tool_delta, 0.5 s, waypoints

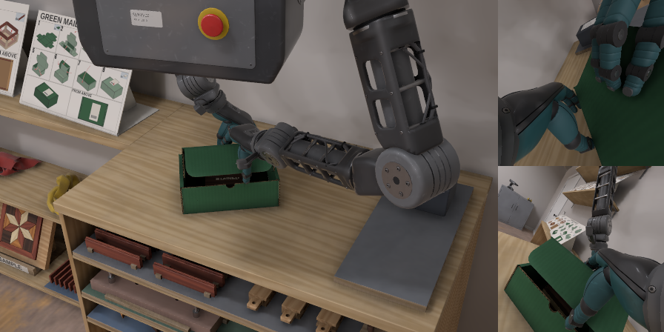R -48 773 1233, -23 90 38, -40 -44 80, 96, tips 12 -8 123, 21 102 125, 4 104 125, -13 105 122. L -47 833 1369, -7 100 -1, -99 -7 -14, 63, tips 15 -8 124, 21 -87 125, 4 -86 126, -13 -85 122. Base. Camera 897, -1 54 84, 100 2 0

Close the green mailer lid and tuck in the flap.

R491516510495505492489t502511502i500498501m500496500r500494500 L502500500500500501501t500500500i501501501m500500500r500500500 B500500500
